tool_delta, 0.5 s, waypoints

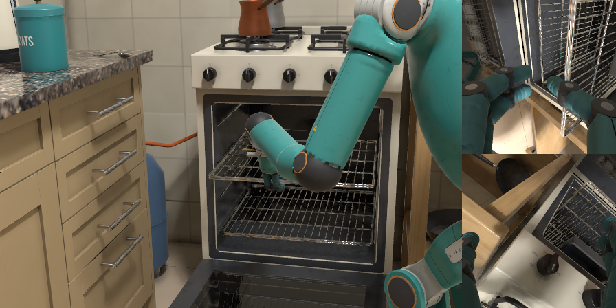R 418 244 1576, 27 89 37, -85 40 -34, 126, tips 0 -75 146, 12 74 147, -12 74 147. L 116 538 1570, 23 77 59, 29 -63 72, 15, tips 0 17 145, 12 -15 146, -12 -15 146. Camera 1117, -1 28 96, 100 2 0

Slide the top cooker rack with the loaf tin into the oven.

R501501502500500500500t500500500i500500500m500500500 L498483554496502496501t500500501i500500500m500500500
